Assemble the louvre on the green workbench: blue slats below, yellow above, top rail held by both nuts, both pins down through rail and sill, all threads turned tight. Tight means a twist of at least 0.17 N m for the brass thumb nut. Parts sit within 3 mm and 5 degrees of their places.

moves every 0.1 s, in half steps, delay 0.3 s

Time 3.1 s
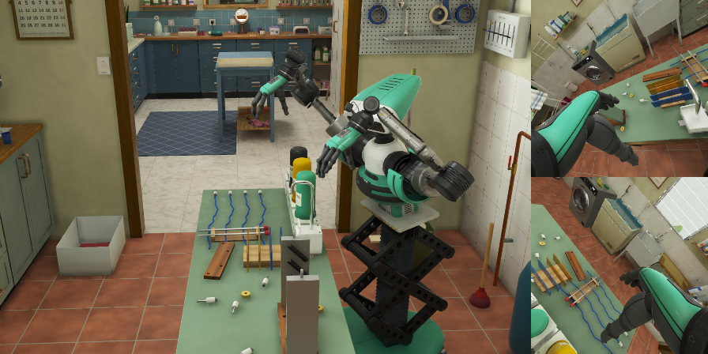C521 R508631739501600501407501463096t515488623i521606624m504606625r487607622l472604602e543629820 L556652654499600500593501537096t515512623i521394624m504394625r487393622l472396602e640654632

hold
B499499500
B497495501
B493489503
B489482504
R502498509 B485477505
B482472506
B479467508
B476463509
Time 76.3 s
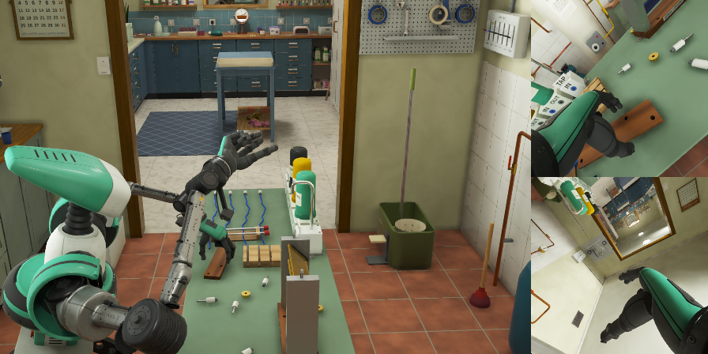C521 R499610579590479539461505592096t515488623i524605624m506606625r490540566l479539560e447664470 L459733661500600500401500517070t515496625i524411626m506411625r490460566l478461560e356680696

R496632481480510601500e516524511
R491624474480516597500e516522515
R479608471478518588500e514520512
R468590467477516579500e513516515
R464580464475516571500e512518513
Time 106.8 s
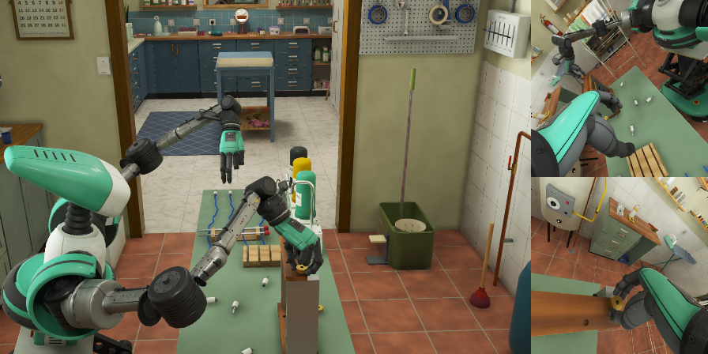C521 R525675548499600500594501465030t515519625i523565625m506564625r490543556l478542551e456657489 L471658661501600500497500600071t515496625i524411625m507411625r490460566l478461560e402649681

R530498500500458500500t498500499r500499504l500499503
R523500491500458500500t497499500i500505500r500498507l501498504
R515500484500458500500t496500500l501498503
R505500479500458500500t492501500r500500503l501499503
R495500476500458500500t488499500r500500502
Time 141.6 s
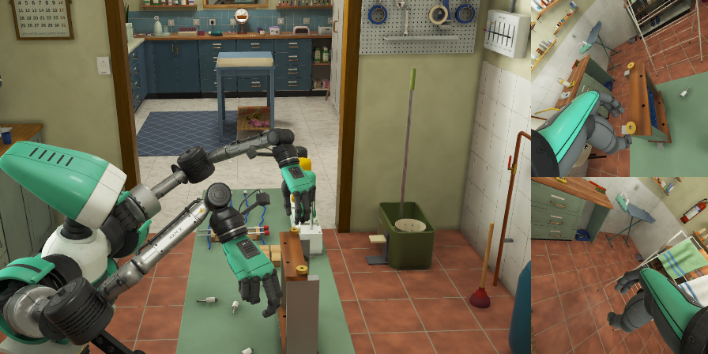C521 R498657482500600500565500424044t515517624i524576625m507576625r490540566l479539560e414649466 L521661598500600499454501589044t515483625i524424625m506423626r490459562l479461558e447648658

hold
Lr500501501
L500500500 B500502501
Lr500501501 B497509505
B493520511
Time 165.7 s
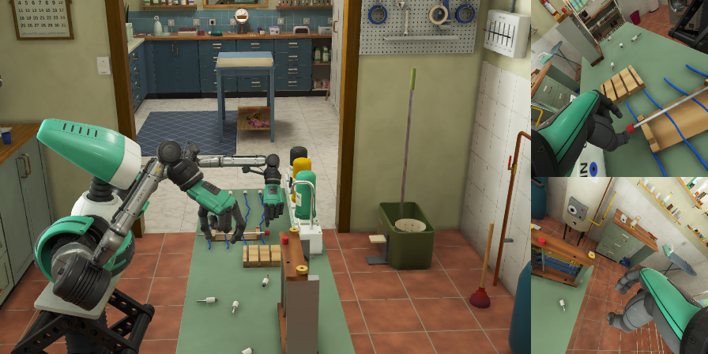C521 R477643529500600500598500478044t515517624i524576625m507576625r490540566l479539560e404657503 L503729715492600499494501600016t515475624i516431625m507456574r490460566l478461559e427678737

hold
L500502500
L500512500500502500500
L500524500500504500500
L497532500e508504497
L497530500
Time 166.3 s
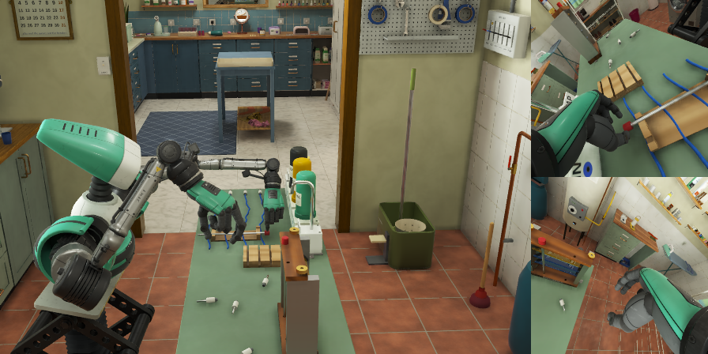C521 R477643529500600500598500478044t515517624i524576625m507576625r490540566l479539560e404657503 L503730715492600499494500600016t515475624i516431625m507456574r490460566l478461559e427679736

L498518501500500500500
hold
L500500500
hold
Lt500497500i500501500
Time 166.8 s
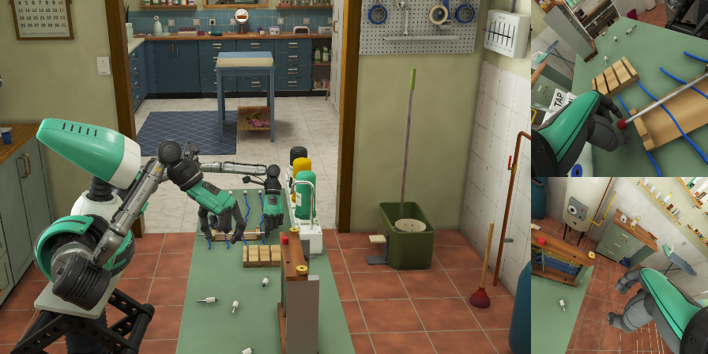C521 R477643529500600500598500478044t515517624i524576625m507576625r490540566l479539560e403657503 L503737715492600499496500600016t515475624i516431625m507456574r490460566l478461559e427680736

L500498500500502500500t500495500i500503500
Lt500495500
Lt500495500i500504500
L499500498500498500500t500496500i500504500
Lt500496500
Lt500496500i500504500
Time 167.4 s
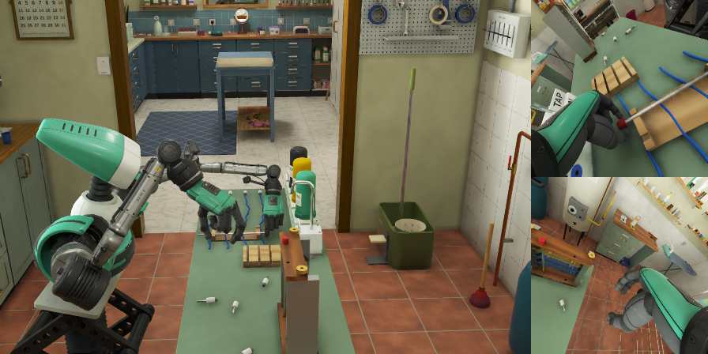C521 R477643529500600500598500478044t515517624i524576625m507576625r490540566l479539560e403657503 L503737715492600499496500600009t515469624i516434625m507456574r490460566l478461559e428680736

Lt500497499i500502499
Lt501491497i501508497m500500498r500500498l500500499
Lt501485495i502514495m500500497r500500497l501500497
Lt501484494i502516495
Lm500500497r500500497
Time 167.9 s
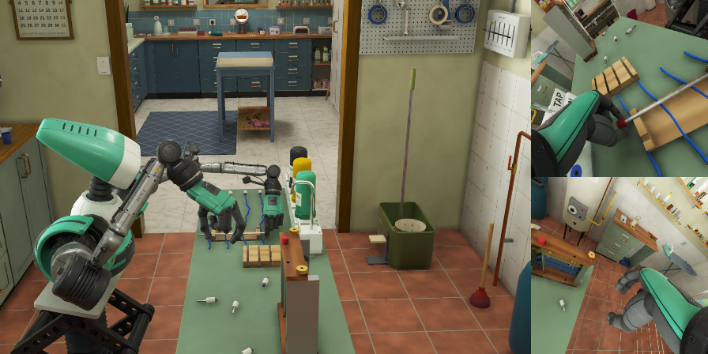C521 R477643529500600500598500478044t515517624i524576625m507576625r490540566l479539560e403657503 L503737715492600499495500600005t515467624i516437625m507456574r490460566l478461559e427680736

Lm500500497r500500497l501500498
Lt502485495m500500497l500500498
Lm500500497r500500497l500500498
L500496500m500500497r500500497l500500498
L498482501500500493500
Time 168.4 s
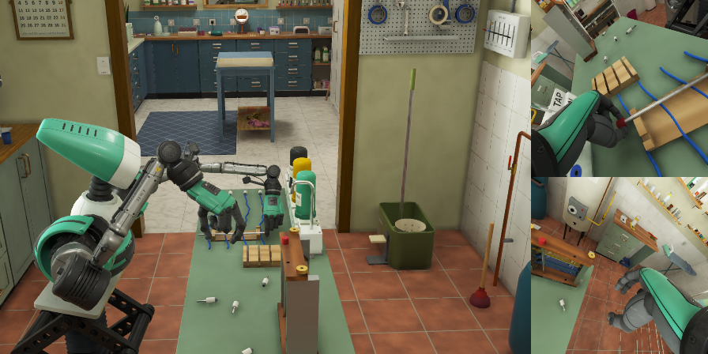C521 R477643529500600500598500478044t515517624i524576625m507576625r490540566l479539560e403657503 L503737715492600499495500600004t515466624i515438625m507456569r491460561l479460555e427680736

L494466502501500484500m500500497r500499497l500499498
L488442501501500474500
L487424499502500466500
L484414499502500462500m500499498r499499499l500499499
L482412499502500462500
L479412498500500460500
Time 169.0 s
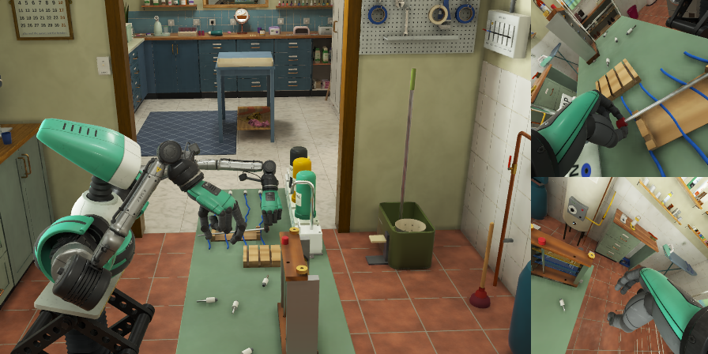C521 R477643529500600500598500478044t515517624i524576625m507576625r490540566l479539560e403657503 L502726715508600500495500600004t515466624i515438625m507456564r491459557l479459552e418678742

L477416499500500460500r500498499l500499499
L474416499500500460500
L474418499502500462500
L472420499502502462500
L470426500502502462500
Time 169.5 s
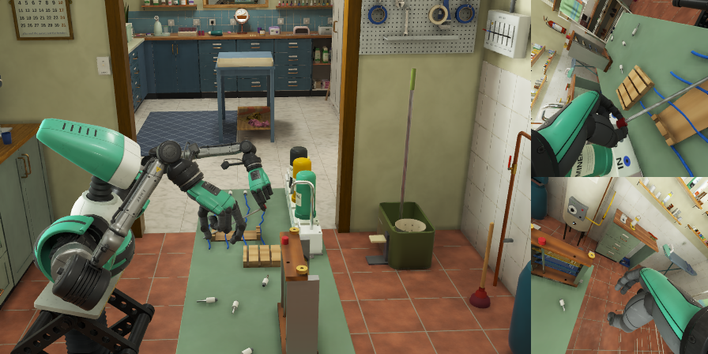C521 R477643529500600500598500478044t515517624i524576625m507576625r490540566l479539560e403657503 L498706715540592502495500600004t515466624i515438625m507455563r490458556l478458551e399676749

L467432499500500460500e433514507
L467438499500500460500e435520506
L466446495500500460500e437524499
L471448487502500462500
L478448459501502467500
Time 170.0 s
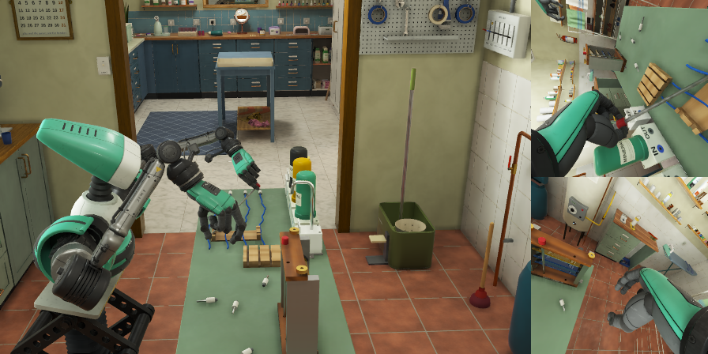C521 R477644529500600500598500478044t515517624i524576625m507576625r490540566l479539560e404658503 L491685715571570503496500600004t515466624i515438625m507455563r490457556l478458551e382679751

L489442431501504472500
L502444409500504480500
L512448402499504488500
L517452398498506494500
L517452398498506494500
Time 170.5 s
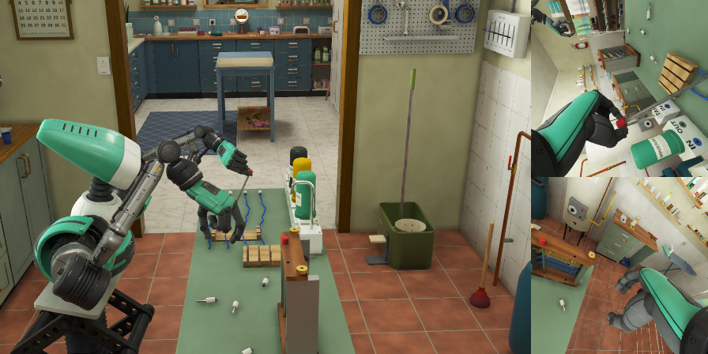C521 R476643529500600500598500478044t515517624i524576625m507576625r490540566l479539560e404657503 L487672705587549503497500600004t515466624i515438625m507455563r490457556l478458551e376681751

L516452397500504493500
L516450397500504493500
L516452397500504493500
L516452397498504491500e580460473
L514450398498504491500
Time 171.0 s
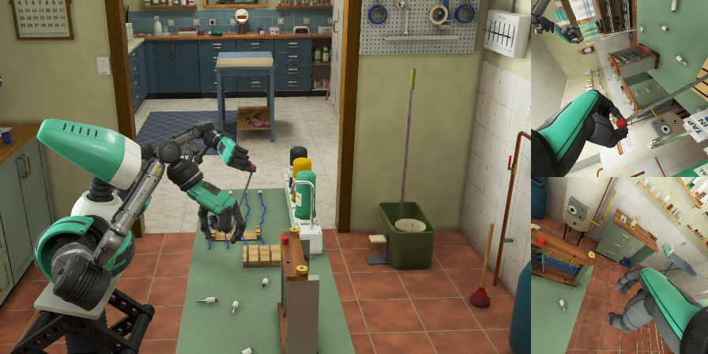C521 R477643529500600500598500478044t515517624i524576625m507576625r490540566l479539560e404657503 L491658676590543498501501600004t515466624i515438625m507455563r490457556l478458551e395674750

L514450398498504491500
L515452399498506494500
L517452398500506493500
L517452398500504493500e568450440
L514452398498504491500e562448432
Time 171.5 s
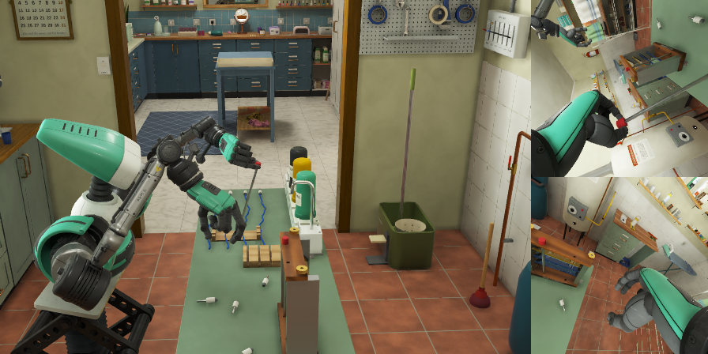C521 R477643529500600500598500478044t515517624i524576625m507576625r490540566l479539560e404657503 L495645650592538495505502600004t515466624i515438625m507455563r490457556l478458551e417663741

L512450399498504491500e557452428
L514450398498506491500e551456425
L515450399498506491500e545456420
L515452399498504491500e538458417
L515452399500504493500e535462412
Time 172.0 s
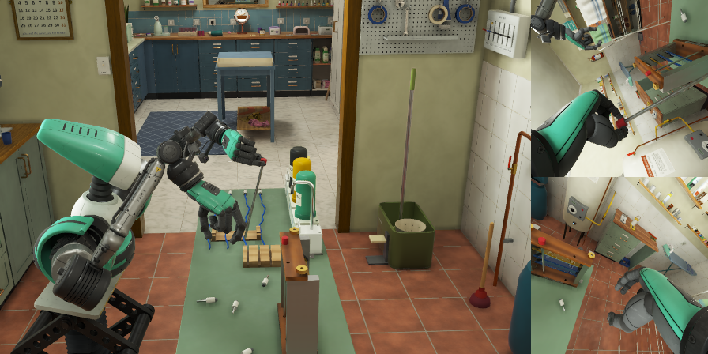C521 R477643529500600500598500478044t515517624i524576625m507576625r490540566l479539560e404657503 L499634626594533491509502600004t515466624i515438625m507455563r490457556l478458551e433650723

L514452398500504493500e527462408
L515452399498504491500e520464406
L517452398498506491500
L517450398498506491500
L515450399498506491500
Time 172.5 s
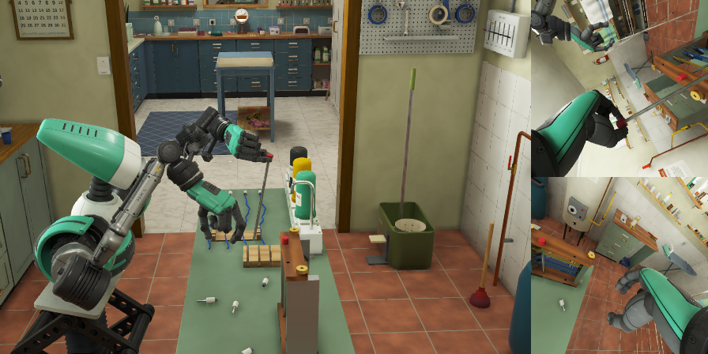C521 R477643529500600500598500478044t515517624i524576625m507576625r490540566l479539560e404657503 L503620597596527487513502599004t515466624i515438625m507455563r490457556l478458551e441640700

L515450399498504491500
L519452401498506491500
L530468409498510484500e484492400
L539486422497512480500e482496421
L531510455497508482500t501485495e490496466
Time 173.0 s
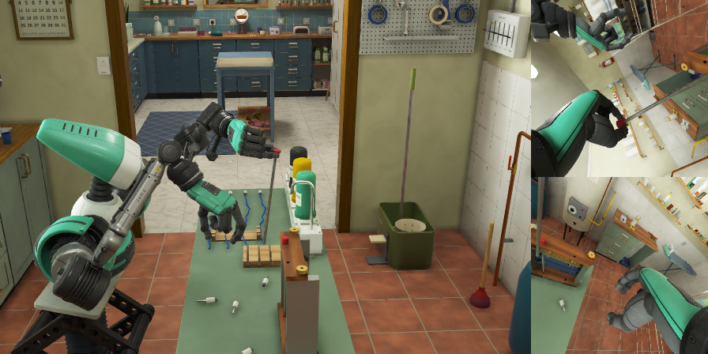C521 R477643529500600500598500478044t515517624i524576625m507576625r490540566l479539560e404657503 L507609573596522483517501599004t515466624i515438625m507455563r490457556l478458551e441635671

L517530485
L505528504
hold
hold
hold
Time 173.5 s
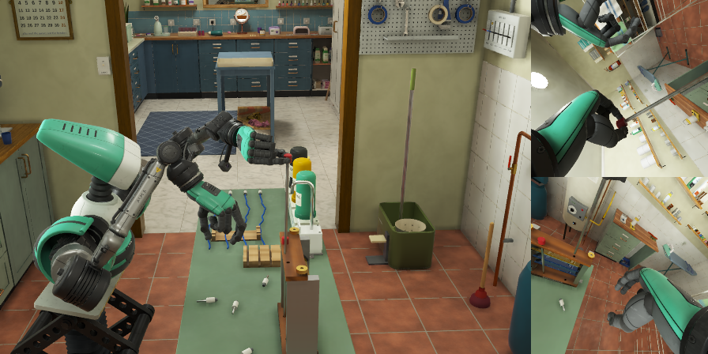C521 R477643529500600500598500478044t515517624i524576625m507576625r490540566l479539560e404657503 L513610559597511477523500597004t515466624i515438625m507455563r490457556l478458551e439635663

hold
hold
hold
hold
L500498500
